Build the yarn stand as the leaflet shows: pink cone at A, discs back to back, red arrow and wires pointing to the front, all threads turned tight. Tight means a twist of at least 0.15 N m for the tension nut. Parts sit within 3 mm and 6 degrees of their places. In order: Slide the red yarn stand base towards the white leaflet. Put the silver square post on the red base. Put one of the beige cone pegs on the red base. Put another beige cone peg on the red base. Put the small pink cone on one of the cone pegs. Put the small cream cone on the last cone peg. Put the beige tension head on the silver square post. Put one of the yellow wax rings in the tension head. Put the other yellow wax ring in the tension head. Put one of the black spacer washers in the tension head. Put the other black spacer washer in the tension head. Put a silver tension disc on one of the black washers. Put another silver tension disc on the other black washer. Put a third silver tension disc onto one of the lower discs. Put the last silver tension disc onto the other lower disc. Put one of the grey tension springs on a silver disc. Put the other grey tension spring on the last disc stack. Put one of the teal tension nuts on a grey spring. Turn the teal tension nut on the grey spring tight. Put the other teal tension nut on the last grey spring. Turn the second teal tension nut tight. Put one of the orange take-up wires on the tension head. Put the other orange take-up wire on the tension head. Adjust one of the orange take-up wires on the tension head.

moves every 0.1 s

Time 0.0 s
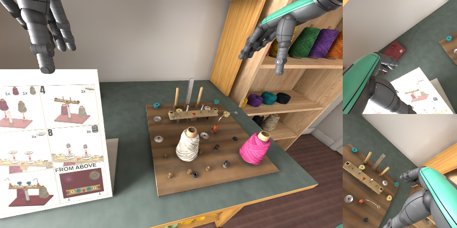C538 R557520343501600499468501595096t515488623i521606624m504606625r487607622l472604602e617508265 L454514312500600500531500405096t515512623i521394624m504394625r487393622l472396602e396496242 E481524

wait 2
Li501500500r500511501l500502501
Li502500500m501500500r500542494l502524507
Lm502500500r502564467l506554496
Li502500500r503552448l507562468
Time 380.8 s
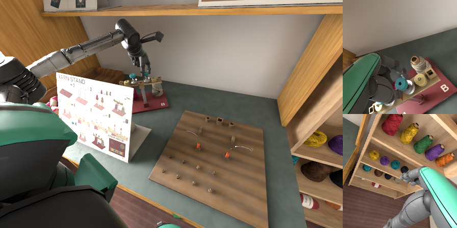C542 R621518235500600500561501579096t515488623i521606624m504606625r487607622l472604602e603527153 L467572405501600501508501400003t499466624i530440626m507455570r490458561l478459556e409533319 E537538

Lt502507500i498493500
Lt510509500i490491500
Lt516508500i484492500
Lt515504500i486497500
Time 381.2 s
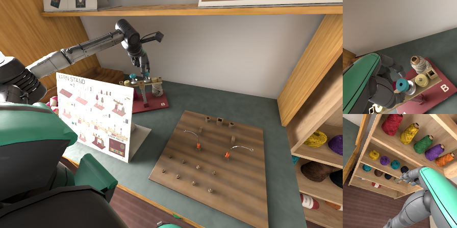C542 R621518235500600500561501579096t515488623i521606624m504606625r487607622l472604602e603527153 L467572405501600501508501400014t504473624i525432625m507455570r490458561l478459556e409533318 E537538

Lt510498500i493503500
Lt504490498i499511498
Lt501485497i501516497
Lt498486497i502514497
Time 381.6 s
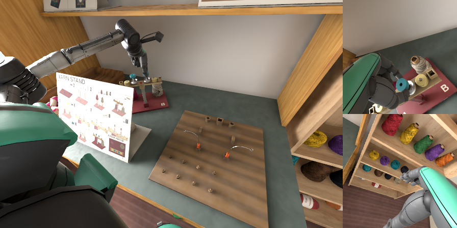C542 R621518235500600500561501579096t515488623i521606624m504606625r487607622l472604602e603527153 L467572405501600501508501400013t516472624i515433625m507455570r490458561l478459556e409533318 E537538

Lt497487497i502514497
Li504514496
Lt497486497i504514496
Lt497485497i505515496
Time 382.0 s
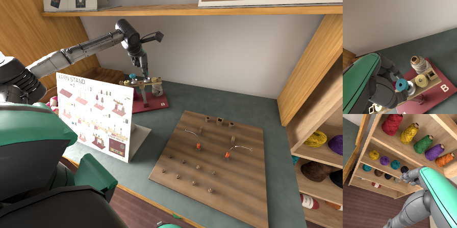C542 R621518235500600500561501579096t515488623i521606624m504606625r487607622l472604602e603527153 L467572405501600501508501400011t512471624i518435625m507455570r490458561l478459556e409533319 E537538

Lt497484497i504515496
Lt498483497i503515496
Lt500483497i502515496
Lt502483498i500515496
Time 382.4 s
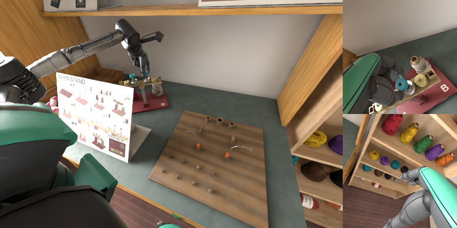C542 R621518235500600500561501579096t515488623i521606624m504606625r487607622l472604602e603527153 L467572405501600501508501400006t504468624i525438625m507455570r490458561l478459556e409533319 E537538

Lt497498500i504502500
Lt496501500i504499500
Lt496503500i504497500
Lt499505500i500495500
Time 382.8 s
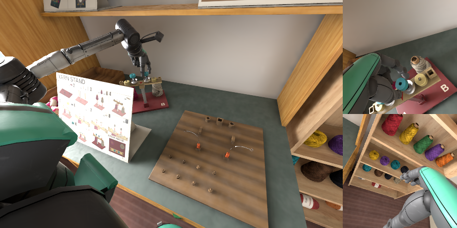C542 R621518235500600500561501579096t515488623i521606624m504606625r487607622l472604602e603527153 L467572405501600501508501400004t499466624i532439625m507455570r490458561l478459556e409533319 E537538

Lt507508500i493492500
Lt515509500i486492500
Lt517507500i485494500
Lt512501499i490500499
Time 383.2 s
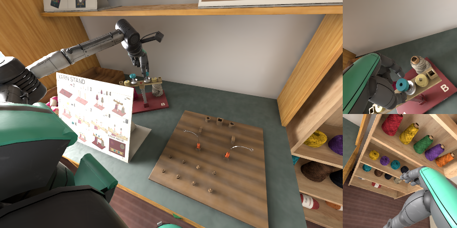C542 R621518235500600500561501579096t515488623i521606624m504606625r487607622l472604602e603527153 L467572405501600501508501400017t511475624i519430626m507455570r490458561l478459556e409533318 E537538

Lt505493499i496508499
Lt502486497i501515497
Lt501485497i502515497
Lt497487497i502514497
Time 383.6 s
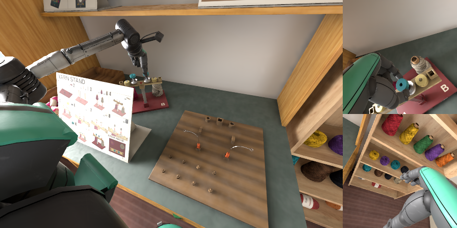C542 R621518235500600500561501579096t515488623i521606624m504606625r487607622l472604602e603527153 L467572405501600501508501400012t517471624i516434625m507455570r490458561l478459556e409533318 E537538

Lt496487497i502514497
Lt496487497i504514496
Lt496485497i505514496
Lt497484497i505515496
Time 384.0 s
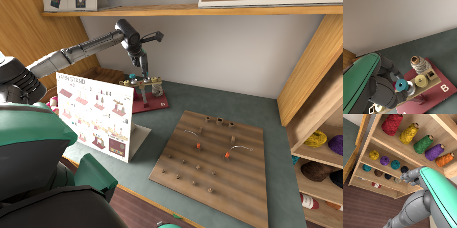C542 R621518235500600500561501579096t515488623i521606624m504606625r487607622l472604602e603527153 L467572405501600501508501400011t511471624i519435625m507455570r490458561l478459556e409533319 E537538

Lt498483497i504515496
Lt499483497i502516496
Lt501483498i500515496
Li498514496
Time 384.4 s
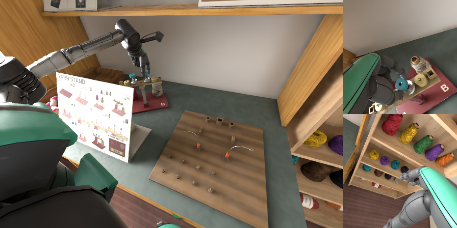C542 R621518235500600500561501579096t515488623i521606624m504606625r487607622l472604602e603527153 L467572405501600501508501400003t502466624i527440626m507455570r490458561l478459556e409533319 E537538

Lt497500500i504500500
Lt496503500i505497500
Lt498505500i503496500
Lt504508500i497493500
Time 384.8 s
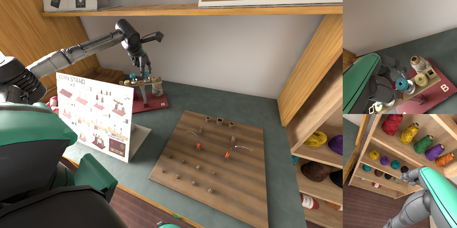C542 R621518235500600500561501579096t515488623i521606624m504606625r487607622l472604602e603527153 L467572405501600501508501400003t498466624i532439625m507455570r490458561l478459556e409533319 E537538

Lt512509500i489492500
Lt517508500i484493500
Lt514504500i487497500
Lt508496499i493504499
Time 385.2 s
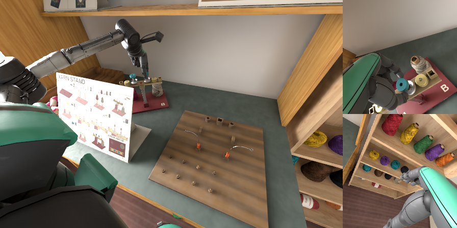C542 R621518235500600500561501579096t515488623i521606624m504606625r487607622l472604602e603527153 L467572405501600501508501400018t514475624i517430626m507455570r490458561l478459556e409533319 E537538

Lt503488498i499512498
Lt501484497i502516497
Lt497487497
hold
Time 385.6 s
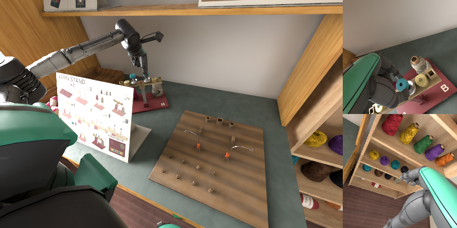C542 R621518235500600500561501579096t515488623i521606624m504606625r487607622l472604602e603527153 L467572405501600501508501400011t517471624i515434626m507455570r490458561l478459556e409533318 E537538

Lt496487497i503514496
Lt496486497i504514496
Lt496485497i505515496
Lt497484497i505515496
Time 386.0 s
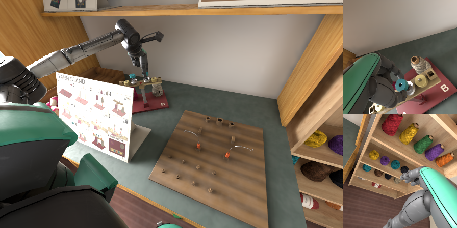C542 R621518235500600500561501579096t515488623i521606624m504606625r487607622l472604602e603527153 L467572405501600501508501400010t509470624i520435626m507455570r490458561l478459556e409533319 E537538

Lt499483497i504516496
hold
Lt503484498i499515496
Lt497499500i503502500
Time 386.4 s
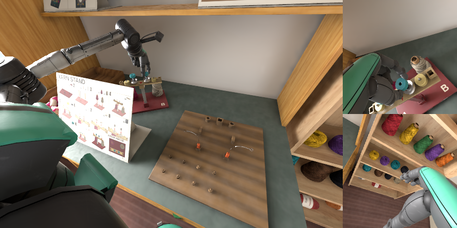C542 R621518235500600500561501579096t515488623i521606624m504606625r487607622l472604602e603527153 L467572405501600501508501400003t503466624i528439626m507455570r490458561l478459556e409533319 E537538

Lt495502500i504499500
Lt496503500i504497500
Lt500506500i499494500
Lt509508500i492492500
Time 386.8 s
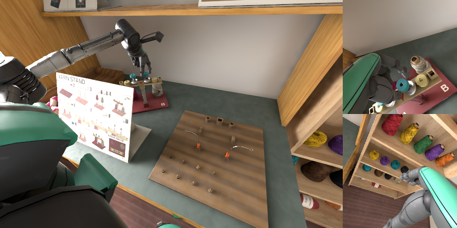C542 R621518235500600500561501579096t515488623i521606624m504606625r487607622l472604602e603527153 L467572405501600501508501400005t498467624i532438626m507455570r490458561l478459556e409533319 E537538

Lt516508500i485492500
Lt516506500i485495500
L500500500t511499499i491501499
Lt504491498i497509498
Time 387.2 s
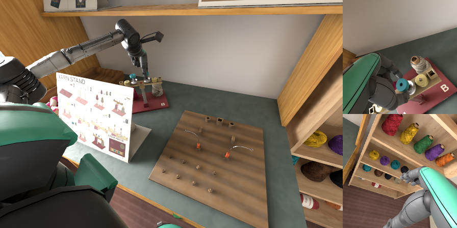C542 R621518235500600500561501579096t515488623i521606624m504606625r487607622l472604602e603527153 L467572405501600501508501400017t515475624i515430626m507455570r490458561l478459556e409533319 E537538

Lt501485497i501515497
Lt497486497i502515497
hold
Lt497487497i503514496
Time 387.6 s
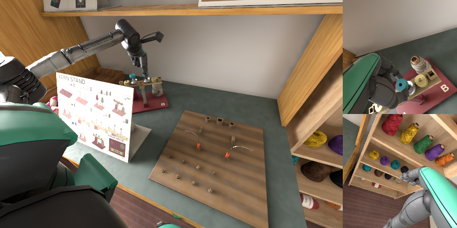C542 R621518235500600500561501579096t515488623i521606624m504606625r487607622l472604602e603527153 L467572405501600501508501400011t515471624i515434625m507455570r490458561l478459556e409533319 E537538

Lt497486497i504514496
Lt497485497i505515496
Lt497484497i505515496
Lt498483497i504516496
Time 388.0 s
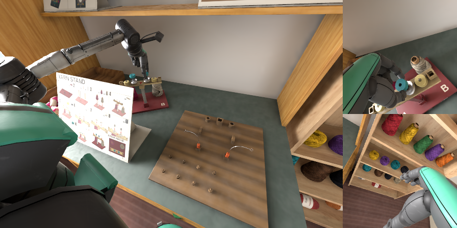C542 R621518235500600500561501579096t515488623i521606624m504606625r487607622l472604602e603527153 L467572405501600501508501400010t509470624i520435626m507455570r490458561l478459556e409533319 E537538

Lt500483497i502516496
Lt502483498i500515496
Lt497498500i503502500
Lt496501500i504500500
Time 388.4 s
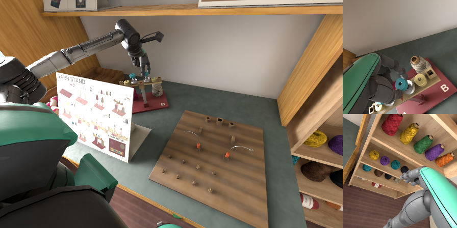C542 R621518235500600500561501579096t515488623i521606624m504606625r487607622l472604602e603527153 L467572405501600501508501400002t501465624i528440626m507455570r490458561l478459556e409533319 E537538

Lt496503500i505498500
Lt499504500i502496500
Lt506507500i495493500
Lt513509500i487492500
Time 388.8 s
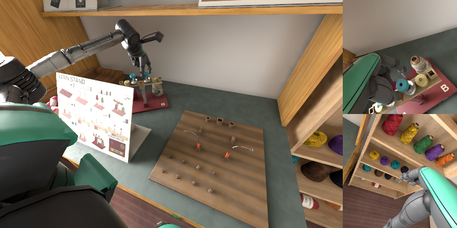C542 R621518235500600500561501579096t515488623i521606624m504606625r487607622l472604602e604527153 L467572405501600501508501400007t498468624i532437626m507455570r490458561l478459556e409533318 E537538

Lt517507500i484493500
Lt513502500i488498500
Lt507494499i495506499
Lt502487497i500514497
